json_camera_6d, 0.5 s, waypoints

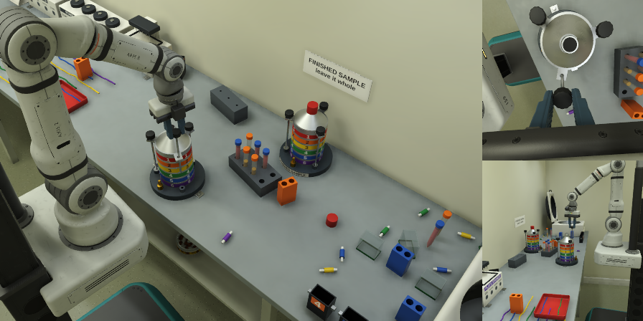R -179 -79 1364, 1 69 73, 83 -41 38, 25. Base. Camera 1203, 0 -69 -72
{"arm": {"position": [-0.179, -0.079, 1.364], "rotation": [-0.559, -0.600, 0.572, 0.829, -0.409, 0.381], "gripper": 0.025}, "base": [0.000, 0.000, 0.000]}

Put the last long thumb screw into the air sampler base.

{"arm": {"position": [-0.179, -0.038, 1.406], "rotation": [-0.559, -0.600, 0.573, 0.829, -0.411, 0.378], "gripper": 0.000}, "base": [0.000, 0.000, 0.000]}
